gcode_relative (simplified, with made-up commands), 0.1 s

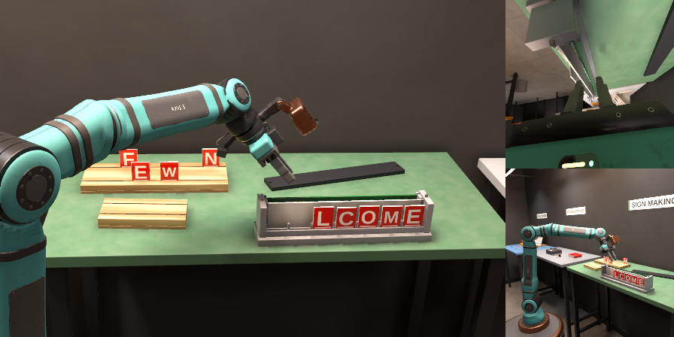R 381 -621 145, -15 -61 -78, 97 -24 0, 24. Base. Camera -909 -57 826, 85 -31 -43, -33 -94 3

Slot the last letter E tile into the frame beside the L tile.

G91 G1 X17.1 Y15.7 Z-0.2
